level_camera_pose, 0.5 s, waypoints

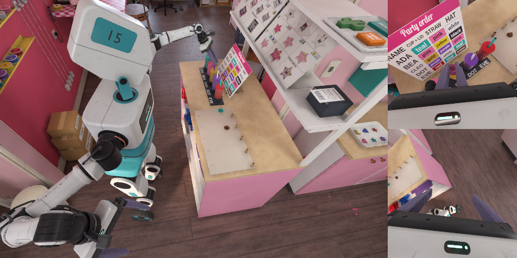R -158 688 120, 44 89 15, -41 35 -85, 128. L 191 809 1218, 55 81 -19, -33 0 -94, 17. Base. Camera 1878, 3 80 60, 100 -4 0
R460672280544589515459535415128 L548702555555581481467500406017 B500500500

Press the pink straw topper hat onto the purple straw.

R461672280544589515459534415128 L548702555554582481467500406044
